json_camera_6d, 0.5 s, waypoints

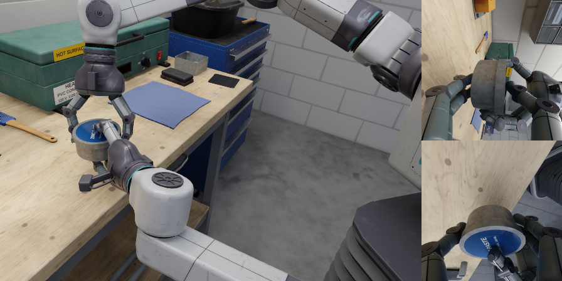R -224 -5 653, -8 97 25, 100 9 0, 76, tips 0 -49 145, 12 42 147, -12 47 147. L -217 6 631, -64 -35 69, 4 -90 -43, 44, tips 0 31 146, 12 -30 147, -12 -30 147. Camera 1366, 13 -84 -53
{"right": {"position": [-0.224, -0.005, 0.653], "rotation": [0.019, -0.247, 0.969, 0.996, 0.086, 0.002], "gripper": 0.076, "thumb": [0.000, -0.049, 0.145], "index": [0.012, 0.042, 0.147], "middle": [-0.012, 0.047, 0.147]}, "left": {"position": [-0.217, 0.006, 0.631], "rotation": [-0.771, 0.247, -0.587, 0.036, -0.903, -0.427], "gripper": 0.044, "thumb": [0.000, 0.031, 0.146], "index": [0.012, -0.030, 0.147], "middle": [-0.012, -0.030, 0.147]}}

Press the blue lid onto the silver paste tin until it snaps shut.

{"right": {"position": [-0.224, -0.006, 0.652], "rotation": [0.019, -0.246, 0.969, 0.996, 0.086, 0.002], "gripper": 0.061, "thumb": [0.000, -0.037, 0.145], "index": [0.012, 0.032, 0.146], "middle": [-0.012, 0.038, 0.146]}, "left": {"position": [-0.222, 0.002, 0.635], "rotation": [-0.765, 0.251, -0.593, 0.030, -0.906, -0.421], "gripper": 0.022, "thumb": [0.000, 0.000, 0.133], "index": [0.012, -0.006, 0.139], "middle": [-0.012, -0.006, 0.139]}}
